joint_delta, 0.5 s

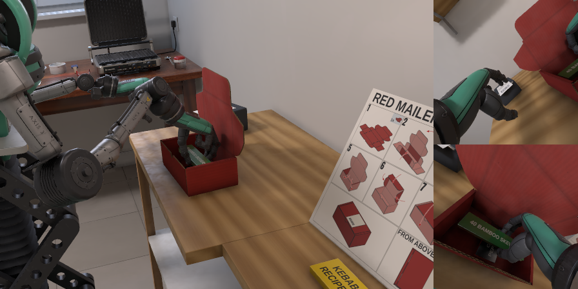R joints 22 13 -47 106 -3 -82 46, 451 1 57, 0 1 -100, 100 6 0, 34, tips 14 18 125, 24 68 126, 6 68 125, -10 43 55, -22 42 50. L joints -32 13 12 134 30 -28 -13, 407 258 122, 57 -7 -82, -82 10 -57, 73, tips 15 -3 125, 24 -91 126, 6 -91 125, -10 -40 67, -21 -39 59. Torso joints 306. Base. Camera 178 -1133 543, 25 90 -36, 95 -30 -8

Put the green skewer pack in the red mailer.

R490504493479492532511485t500505499i500497499m500498499r500500500l501499500 L500500500500500500500501t500500500i500500500m500500500r500500500l500500500 B500500500
